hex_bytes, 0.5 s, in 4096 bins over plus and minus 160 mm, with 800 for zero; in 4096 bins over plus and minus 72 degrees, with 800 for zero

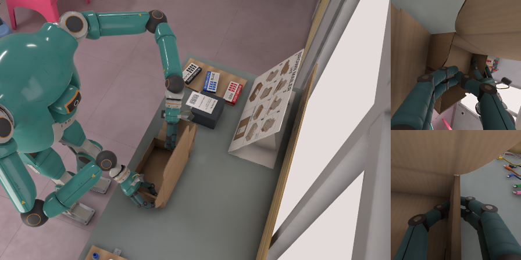R -74 1325 518, 69 60 -40, -33 -22 -92, 4, tips 0 -17 146, 12 6 144, -12 2 143. L -24 1277 732, -6 64 -76, -11 -76 -64, 0, tips 0 6 145, 12 -4 146, -12 -3 145. Base. Camera 1358, 5 84 53, 100 -6 0

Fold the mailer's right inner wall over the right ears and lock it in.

8758107B283D7D07F8FFF8007D882280081D813800822810820A7C68E9D1795981AF78009458158006BD8058006D1801800800800
